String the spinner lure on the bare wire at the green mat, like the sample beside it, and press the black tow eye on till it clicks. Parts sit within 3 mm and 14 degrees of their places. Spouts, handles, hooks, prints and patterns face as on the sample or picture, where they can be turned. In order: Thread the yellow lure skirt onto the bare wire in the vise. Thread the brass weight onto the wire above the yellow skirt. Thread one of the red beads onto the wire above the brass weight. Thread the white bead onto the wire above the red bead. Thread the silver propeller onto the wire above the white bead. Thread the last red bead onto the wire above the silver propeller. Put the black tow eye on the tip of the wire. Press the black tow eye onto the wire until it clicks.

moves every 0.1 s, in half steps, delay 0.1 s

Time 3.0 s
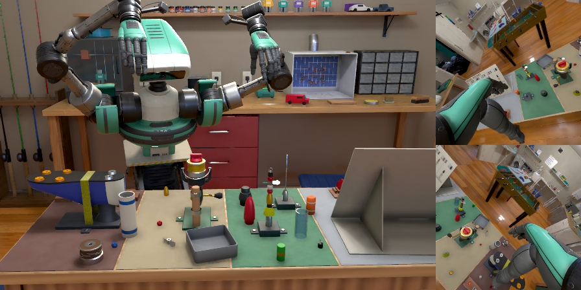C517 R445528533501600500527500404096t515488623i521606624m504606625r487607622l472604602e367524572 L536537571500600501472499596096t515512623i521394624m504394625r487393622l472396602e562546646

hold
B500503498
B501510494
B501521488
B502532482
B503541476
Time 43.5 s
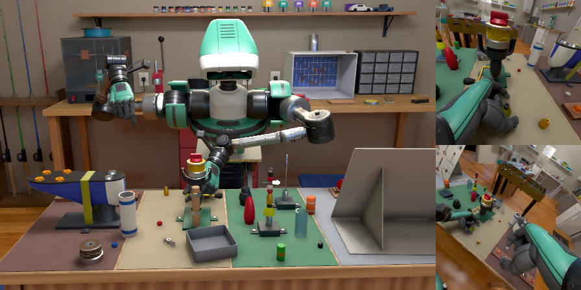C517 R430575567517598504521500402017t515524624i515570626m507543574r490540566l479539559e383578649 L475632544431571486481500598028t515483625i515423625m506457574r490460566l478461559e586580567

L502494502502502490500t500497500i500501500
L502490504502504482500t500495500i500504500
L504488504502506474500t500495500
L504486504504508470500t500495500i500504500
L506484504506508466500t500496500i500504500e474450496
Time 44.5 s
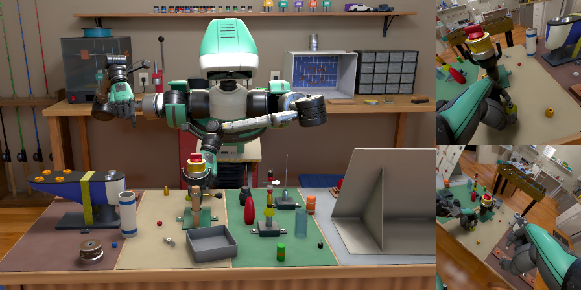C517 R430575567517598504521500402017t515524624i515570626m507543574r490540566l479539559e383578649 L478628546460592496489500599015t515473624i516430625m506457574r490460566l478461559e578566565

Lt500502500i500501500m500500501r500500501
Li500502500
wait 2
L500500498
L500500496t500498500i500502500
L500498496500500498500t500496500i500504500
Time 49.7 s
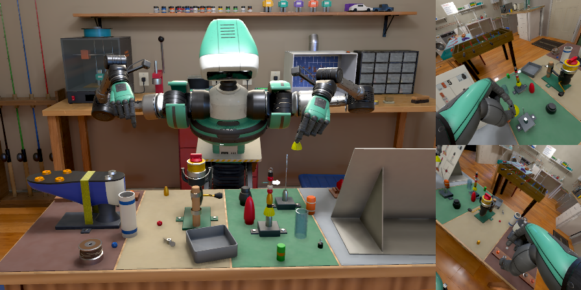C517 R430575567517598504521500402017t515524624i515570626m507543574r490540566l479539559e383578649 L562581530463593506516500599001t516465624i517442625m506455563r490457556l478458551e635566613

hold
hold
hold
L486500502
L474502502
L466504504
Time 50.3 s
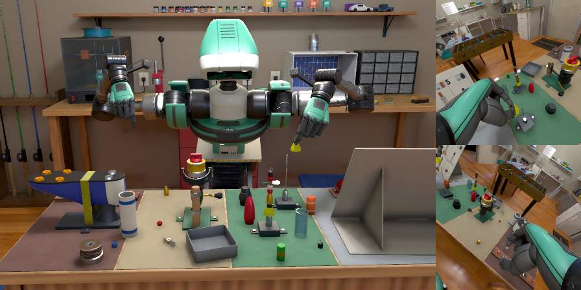C517 R430575567517598504521500402017t515524624i515570626m507543574r490540566l479539559e383578649 L560582530463593506516500599001t516465624i517442625m506455563r490457556l478458551e635566612

L470504504
L478504504
L488506502
L496510500
L500512500
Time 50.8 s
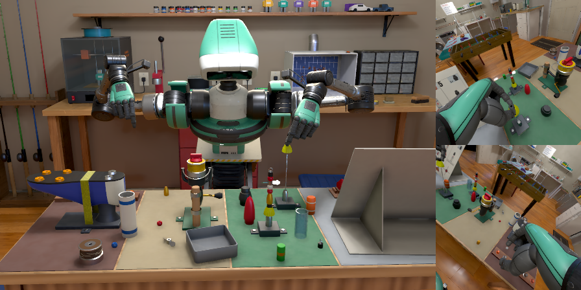C517 R430575567517598504521500402017t515524624i515570626m507543574r490540566l479539559e383578649 L554583531463593506516500599001t516465624i517442625m506455563r490457556l478458551e634565609

L502512500
L500512500
hold
hold
hold
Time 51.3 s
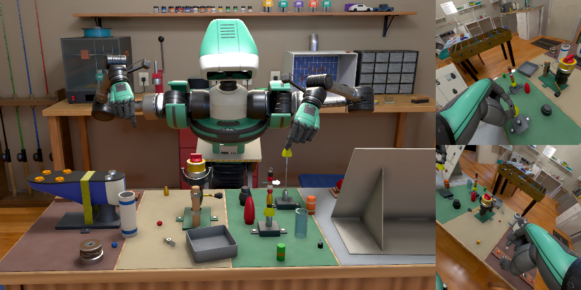C517 R430575567517598504521500402017t515524624i515570626m507543574r490540566l479539559e383578649 L554586530463593506516500599001t516465624i517442625m506455563r490457556l478458551e634566610

L500514500
L500530500t503489496
L502550500
L502560500
L500570500
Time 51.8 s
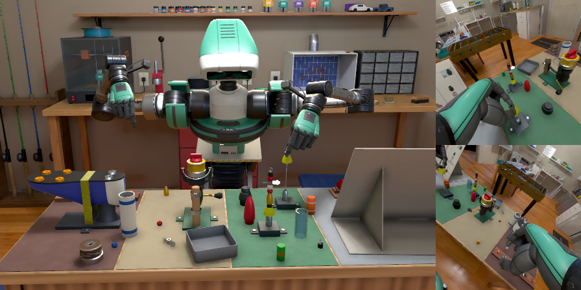C517 R430575567517598504521500402017t515524624i515570626m507543574r490540566l479539559e383578649 L554593530463593506516500599001t517465624i517442625m506455563r490457556l478458551e635567611

L500572500e504510508
L500570500
L500564500
L500550500t501490497
L500534500t501492498i501508497
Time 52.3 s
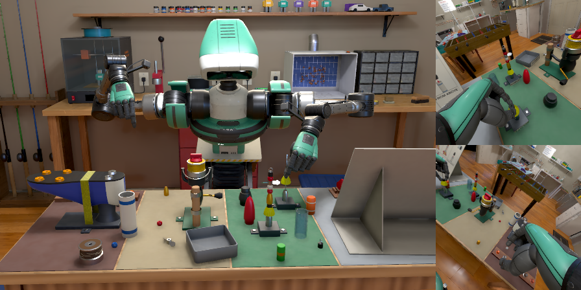C517 R430575567517598504521500402017t515524624i515570626m507543574r490540566l479539559e383578649 L554610531463593506516500599001t517465624i517442625m506455563r490457556l478458551e636571613

L500522500t500497499i500503499
L500516500t500501500i500499500
Lt500501500i500499500
L500502500t500501500i500498500
Lt501502500i500498500
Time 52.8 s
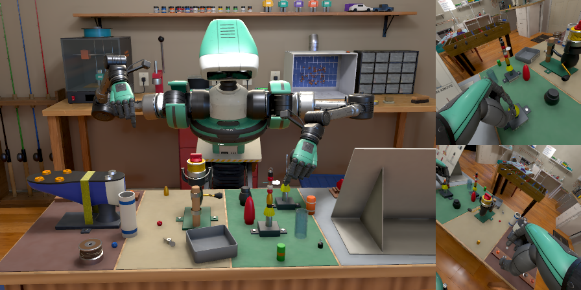C517 R430575567517598504521500402017t515524624i515570626m507543574r490540566l479539559e383578649 L554615531463593506516500599004t516467624i516441626m506455563r490457556l478458551e636572613

Lt500506500i499493500m500500502r500501501l500501501
Lt499507500i499492500r500501502l501502503
Lt499504500i499494500m500501507r500502506l501502505
Lt499502500m500501504r500501504
Lm500502505
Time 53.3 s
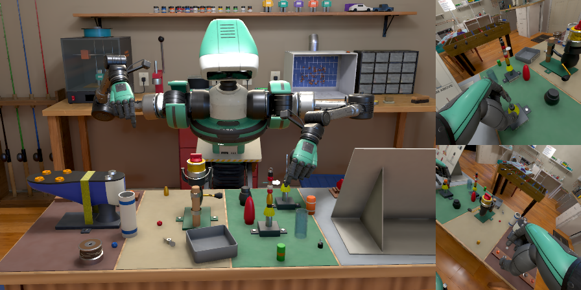C517 R430575567517598504521500402017t515524624i515570626m507543574r490540566l479539559e383578649 L554615530463593506516500599014t516474624i515432626m506456567r490459560l479461555e636572613

R498494502 L510492500m500501504r500502503l500500502
R496488502 L522482500r500502503
R500496500 L540464506500500498500r500501503l500500502
R510516496 L550448519498504496500m500499502r500500502l500500502
R522542490502496496500 L556436539498506492500
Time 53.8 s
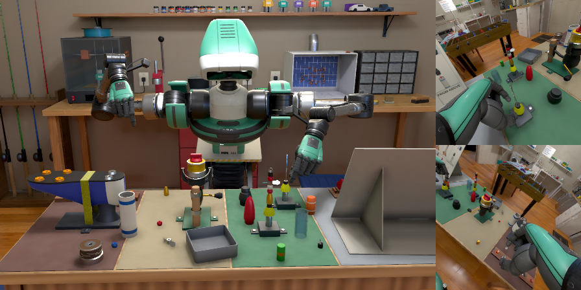C517 R430575567517598504521500402017t515524624i515570626m507543574r490540566l479539559e383578648 L560610531464593506516500599014t516474624i515432626m507457572r490461564l478461558e637572616

R534564482502494492500 L553428555498508488500r500499501
R544580477502492490500 L549426565498510486500m500500501r500499501
R550588473502490490500 L549424567498510486500l501500501
R552592471502490490500 L549426567498510488500
R552592471502490490500 L549426565498510488500
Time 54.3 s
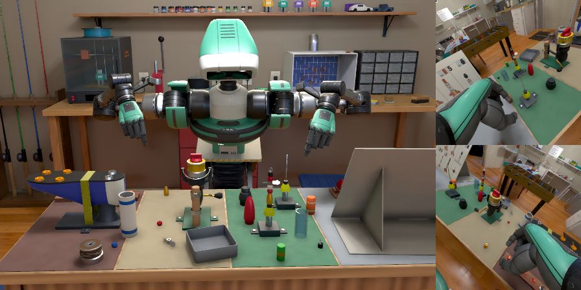C517 R441595561524597508528501404017t515524624i515570626m507543574r490540566l479539559e383579649 L574590547475597505524501597015t516474624i515432626m507457574r490460566l479461560e640573632

R552592471502492488500 L547430563498510488500
R552592471502492488500 L543434557498510488500
R546590475502492490500 L533448544500508490500
R538584478500494492500 L524464530e502504500
R524568486500496494500 L512482516e502504496
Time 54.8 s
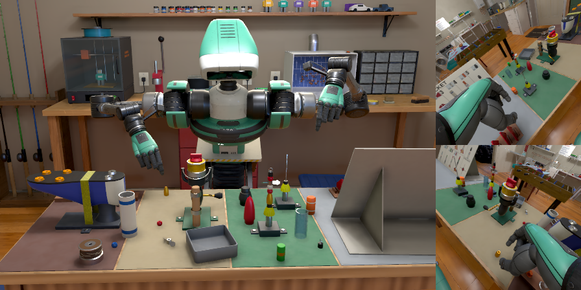C517 R452615556531594512535501406017t515524624i515570626m507543574r490540566l479539559e383577644 L584577559483598505530500595015t516474624i515432626m507457574r490460566l479461560e640575638

R510548492
R502524498
L500500500500500498500
hold
hold
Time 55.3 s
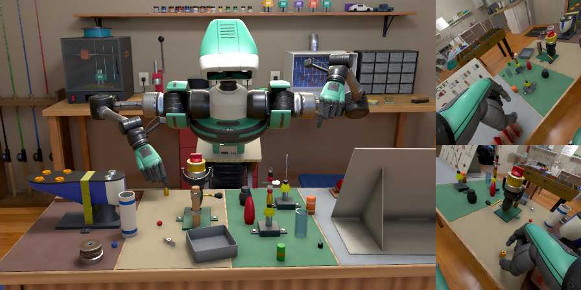C517 R455624554532594512536500407017t515524624i515570626m507543574r490540566l479539559e383576641 L585575560484599505530500595015t516474624i515432626m507457574r490460566l479461560e640575637

hold
R502508500t500499500i500501500
R506520500
R506530500
R504532500
R502526500
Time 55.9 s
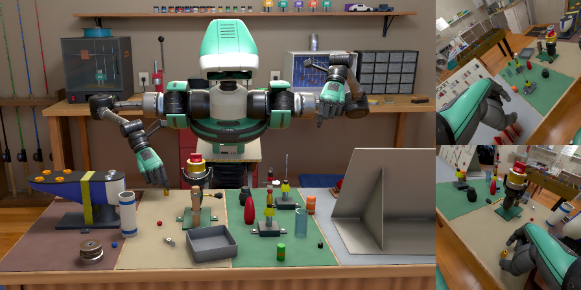C517 R455627554532594512536500407018t515524624i515571626m507543574r490540566l479539559e383576641 L585575560484599505530500595015t516474624i515432626m507457574r490460566l479461560e640575637

R500518502
R500510500
R500508500
hold
R500502500
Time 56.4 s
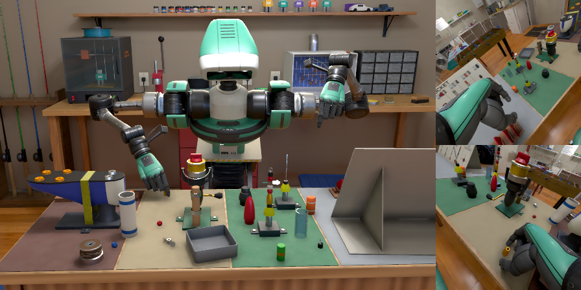C517 R456632554532594512536500407018t515523624i515571626m507543574r490540566l479539559e383577640 L585575560484599505530500595015t516474624i515432626m507457574r490460566l479461560e640575637

hold
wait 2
Rt500505500i500495500
hold
Rt500505500i500495500
Rt500504500i500495500
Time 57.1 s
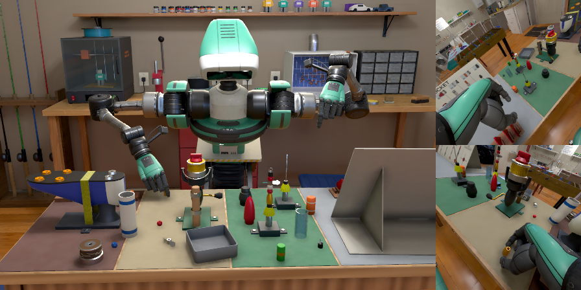C517 R456632554532594512536500407012t515528624i515567626m507543574r490540566l479539559e383577640 L585575560484599505530500595015t516474624i515432626m507457574r490460566l479461560e640575637

Rt500504500i500495500
Rt500504500i500495500
Rt500504500i500495500
Rt500502500
Rt500504499i501495499
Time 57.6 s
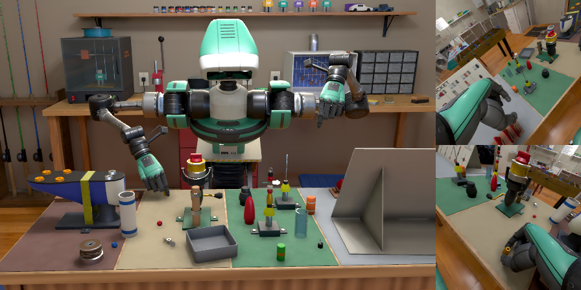C517 R456632554532594512536500407005t515532625i515561626m507543574r490540566l479539559e383577640 L585575560484599505530500595015t516474624i515432626m507457574r490460566l479461560e640575637

Rt501508497i502491497m500500497r500500497l500500498
Rt501511496i502490496l501500497
Rt501512496i502489496m500500497r500500497
Rt500506499i500495499m500500497r500500497l501501497
Rt500503500i500497499m500500497r500500497
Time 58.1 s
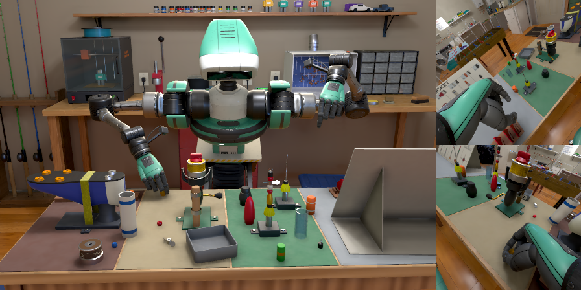C517 R456632554532594512536500407000t516540622i517552623m507543571r490540563l479539557e383577640 L585575560484599505530500595015t516474624i515432626m507457574r490460566l479461560e640575637

Rt499494502i499505502m500500504r500500504l500500503
Rt500499502i500501502
hold
Rt500503501i500496501
Rt500505500i500496500
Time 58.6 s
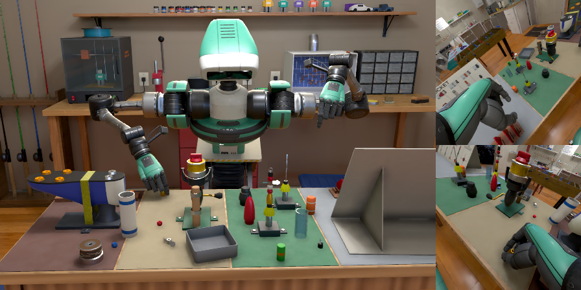C517 R456632554532594512536500407000t515538625i517554626m507543574r490540566l479539559e383577640 L585575560484599505530500595015t516474624i515432626m507457574r490460566l479461560e640575637

Rt500503499
Rt500508497i501492497m500500498r500500498l500500499
Rt500507498i501493498m500500497r500500497l500500497
Rt500507498i501493498m500500497
Rt501508498i502491497m500500497r500500497l500500498
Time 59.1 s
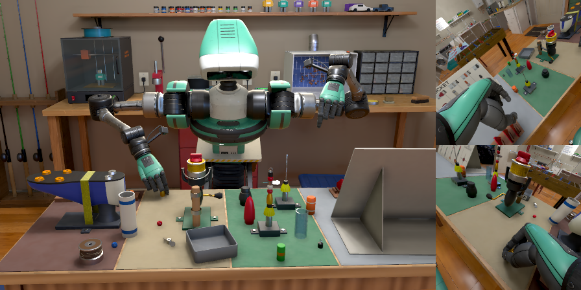C517 R456632554532594512536500407000t515541624i517552626m507544572r491540564l479539557e383577640 L585575560484599505530500595015t516474624i515432626m507457574r490460566l479461560e640575637

Rt500506498i501494498m500500497r500500497l500500498
Ri501494498m500500497l500501498
Rt500505498i500495498
Rt500499500i500501500m500500501r499500501l500500501
Rt500490500i499511500m500500504r499501503
Rt500485500i498517500m500500506r500500504
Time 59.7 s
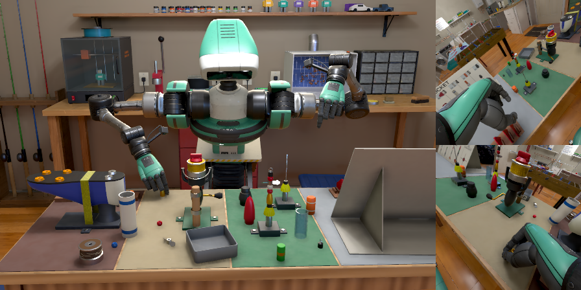C517 R456632554532594512536500407000t515540624i517552626m507544568r490540561l479540555e383577640 L585575560484599505530500595015t516474624i515432626m507457574r490460566l479461560e640575637

Rr500501503l500500502
Ri499508500r500500502
Rr500500502l500500502
Rl500500502
hold
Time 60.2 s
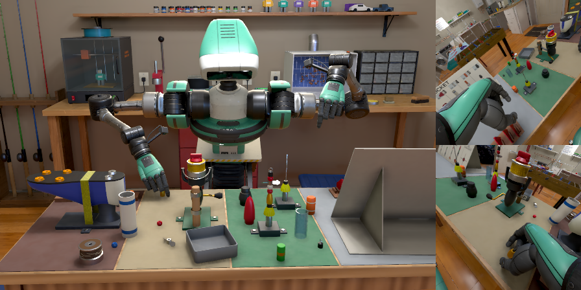C517 R456632554532594512536500407015t515525624i515568626m507544574r490540566l478540558e383577640 L585575560484599505530500595015t516474624i515432626m507457574r490460566l479461560e640575637

hold
R498500500l501499501
R492500496
R486498494
R484498492
R486498494
R490500496
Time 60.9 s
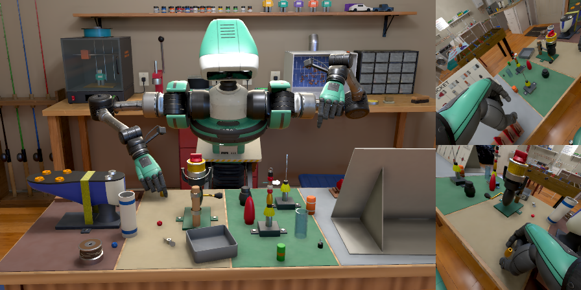C517 R453632553532594512536500407016t515525624i515568626m507544574r490540566l479539560e383577640 L585575560484599505530500595015t516474624i515432626m507457574r490460566l479461560e640575637

hold
hold
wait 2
Rt500504500i500495500
Rt500505500i500494500
Rt500505500i500494500
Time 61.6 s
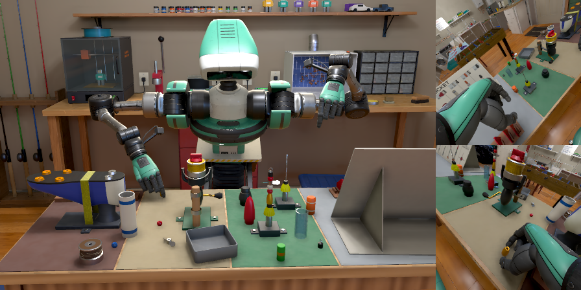C517 R452632553532594512536500407013t515527624i515566626m507544574r490540566l479539560e383577640 L585575560484599505530500595015t516474624i515432626m507457574r490460566l479461560e640575637

Rt500505500i501494500
Rt500504500i501494500
Rt500504500i501494500
Rt500503499i500496499
Rt501507498i501492497m500500497r500500497l500500498
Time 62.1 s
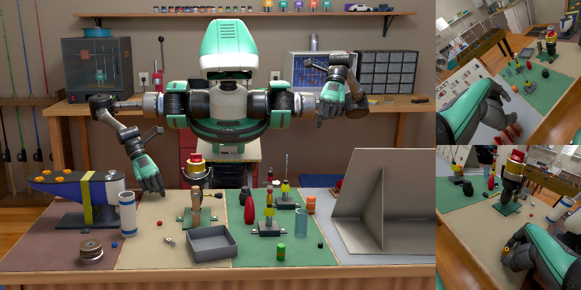C517 R452632553532594512536500407005t515531625i516559627m507544574r490540566l479539560e383577640 L585575560484599505530500595015t516474624i515432626m507457574r490460566l479461560e640575637

hold
Rt501510497i501491497m500500497r500500497l501500497
Rt501510498m500500497r500500497
Rt501509498m500500497r500500497l501501497
Rm500500497r500500497
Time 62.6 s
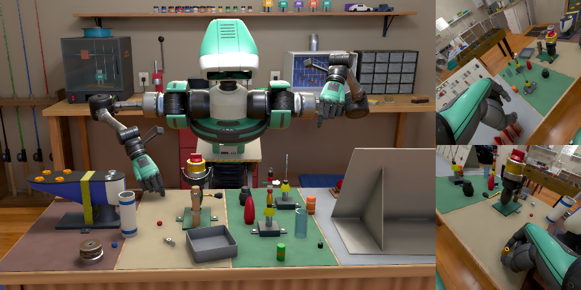C517 R452632553532594512536500407004t515532624i516558626m507544570r490540562l479539557e383577640 L585575560484599505530500595015t516474624i515432626m507457574r490460566l479461560e640575637

hold
R502492500m500500497r500501498l500500498
R506482500
R524478500
R546484499m500501498r499501498l500501499
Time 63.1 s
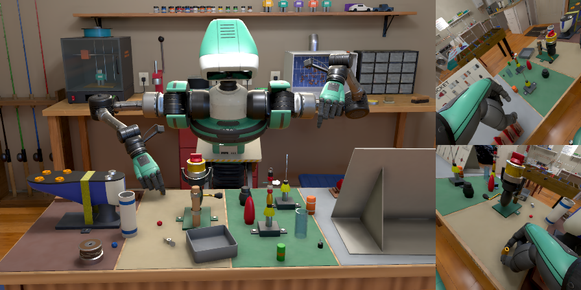C517 R453630553532594512535500407004t515532625i516558626m507544566r491541559l479540553e383576640 L585575560484599505530500595015t516474624i515432626m507457574r490460566l479461560e640575637

R576488495
R600486491500502500500
R614476489500504500500
R614464487500506500500e529460396
R612452485500508500500
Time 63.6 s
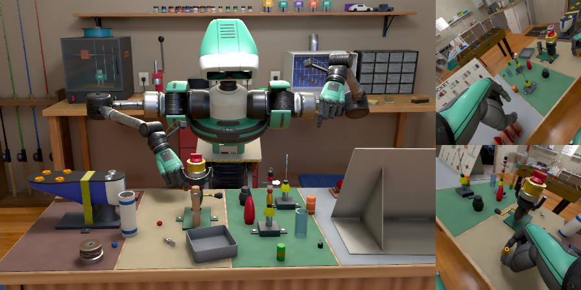C517 R478625550532594512534500406005t515532625i516558626m507545564r490541558l478541552e387570620 L585575560484599505530500595015t516474624i515432626m507457574r490460566l479461560e640575637

R608444483498510500500
R604438481498512498500
R604438483500512498500
R604438481500512500500e577444415
R604438481500510500500e589444423
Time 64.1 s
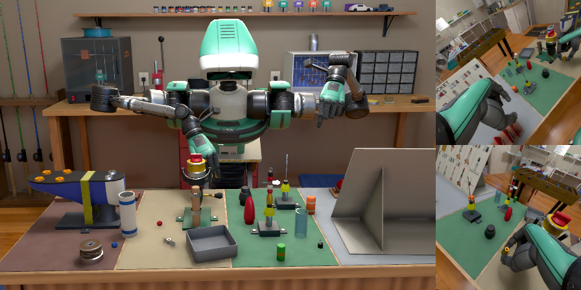C517 R502612546533594509526500403005t515532625i516558626m507545564r490541558l478541552e398561600 L585575560484599505530500595015t516474624i515432626m507457574r490460566l479461560e640575637

R602438477500510500500e591450433
R602440473500508498500e595458441
R600440467500506498500e599458451
R600440461e599464459
R595444459498502500500e598474465
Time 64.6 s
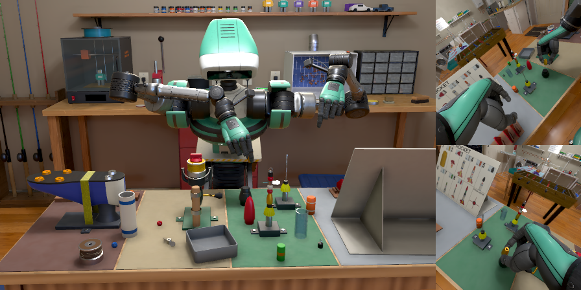C517 R527597539533594507519501402004t515532625i516558626m507545564r490541558l478541552e421548584 L585575560484599505530500595015t516474624i515432626m507457574r490460566l479461560e640575638

R589446457
R570458465
R548470475
R526484486
hold
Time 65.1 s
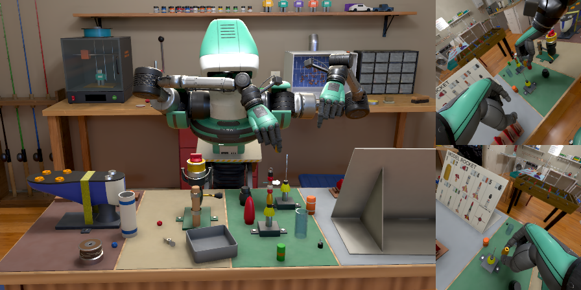C517 R545586530533594507519500402004t515532625i516558626m507545564r490541558l478541552e442544577 L585575560484599505530500595015t516474624i515432626m507457574r490460566l479461560e640575637

hold
hold
hold
R510500500
R522500498
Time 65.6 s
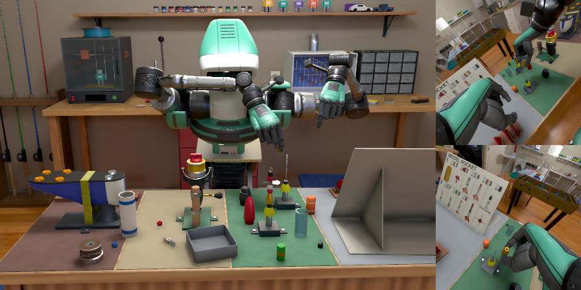C517 R546586530533594506519500402004t515532625i516558626m507545564r490541558l478541552e443544577 L585575560484599505530500595015t516474624i515432626m507457574r490460566l479461560e640575637

R528502498t502509498i501492498r500501500
R526502500
R516504500
R510506502
R502510500
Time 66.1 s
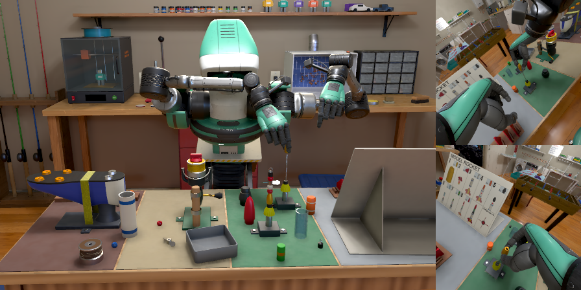C517 R551587530533594506519500402004t515533625i516559626m507545564r490542558l479541552e448544576 L585575560484599505530500595015t516474624i515432626m507457574r490460566l479461560e640575637

R500512500
R500512500
R500510500
R500508500
hold
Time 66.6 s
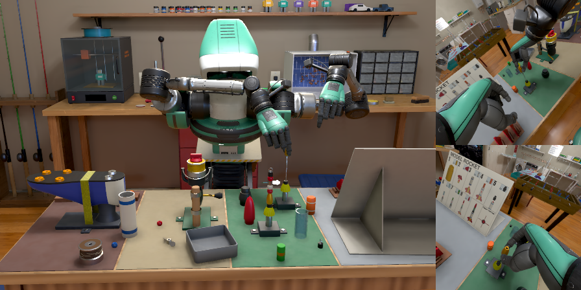C517 R552590530534594506519500402004t516532625i516559626m507545564r490542558l479541552e448545576 L585575560484599505530500595015t516474624i515432626m507457574r490460566l479461560e640575637

hold
hold
R500514500
R500530500
R500550500
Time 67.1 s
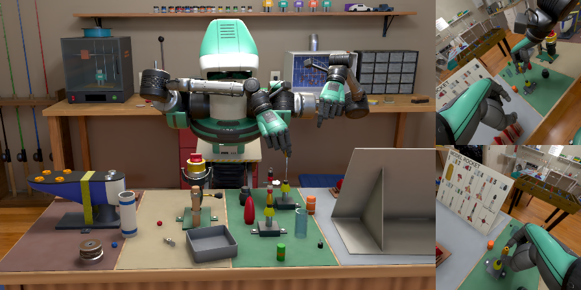C517 R552592530533594506519500402004t516532625i516558626m507545564r490542558l479541552e448546576 L585575560484599505530500595015t516474624i515432626m507457574r490460566l479461560e640575637

R500558498
R500564498
R500562500
R500550500
R500534500t501507498i501494498
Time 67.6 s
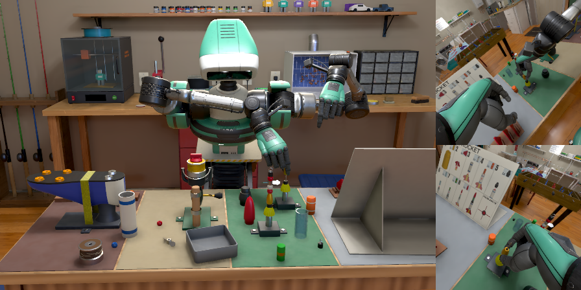C517 R552606530533594506519500402005t516532625i516558626m507545564r490542558l479541552e448551573 L585575560484599505530500595015t516474624i515432626m507457574r490460566l479461560e640575637

R500520500t500502499i500498499
R500516500t500499500i500501500
Rt500499500i500502500
Rt500499500i500502500
Rt500498500i499503500
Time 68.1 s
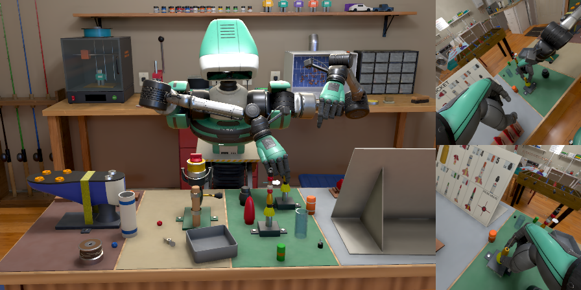C517 R552611530533594506519500402007t515530625i516559626m507545564r490542558l479541552e449554573 L585575560484599505530500595015t516474624i515432626m507457574r490460566l479461560e640575637

Rt500495500i499507500m500500502r500500501l500500501
Rt500494500i499509500m500499505r500500503l500499504
Rt500497500m499500504r500500504l500499503
Ri500503499m499499506r500500504l500500503
Rt500501499m500499504r500500502l500500502
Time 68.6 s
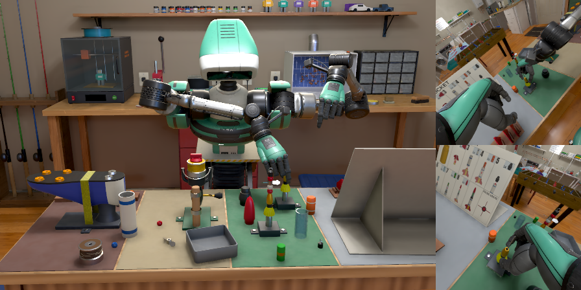C517 R552611530533594506519500402017t515524625i515569626m506545569r490542561l478540556e449553573 L585575560484599505530500595015t516474624i515432626m507457574r490460566l479461560e640575637

R496496500m500499504r500500502
R482488496m500500502r500500502l500500502
R464478490m500500502e472482510
R438466477500500502500r500499501e450480515
R418460465500498506500t500502500i500499500r500498502l501499501
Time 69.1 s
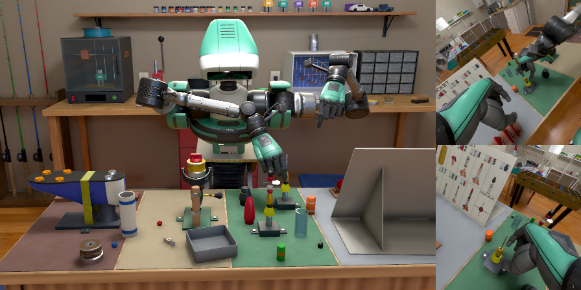C517 R545607527533594506519500402016t515525624i515569625m506543574r490542564l478540559e443551574 L585575560484599505530500595015t516474624i515432626m507457574r490460566l479461560e640575637

R407460455498496508500t500499500i500501500l501499501
R403462447498494510500
R401466445498494512500t500499500i500500501
R401466445498494512500
R403464445498494510500i500499500
